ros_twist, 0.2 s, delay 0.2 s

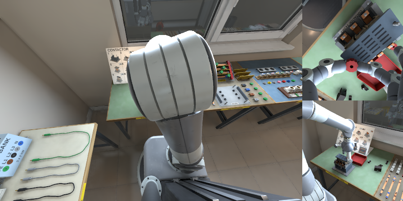R 459 77 132, -1 1 -100, 71 71 0, 18, tips 0 -24 158, 30 94 176, 0 17 159, -30 95 176. Base. Head -3 56. Camera 11 153 702, 56 -3 -83, -6 -100 0

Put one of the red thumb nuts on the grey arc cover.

twist: {linear: {x: 0.003, y: -0.003, z: -0.004}, angular: {x: 0.00, y: 0.00, z: -1.97}}
gripper: {position: 0.003}
thumb: {thumb_x: 0.000, thumb_y: -0.001, thumb_z: 0.007}
index: {index_x: 0.000, index_y: 0.000, index_z: 0.000}
middle: {middle_x: 0.000, middle_y: 0.008, middle_z: 0.003}
ring: {ring_x: 0.000, ring_y: 0.000, ring_z: 0.000}
cmd_vel: {linear: {x: 0.000, y: 0.000}, angular: {z: 0.00}}
head: {pan: 0.00, tilt: 0.00}
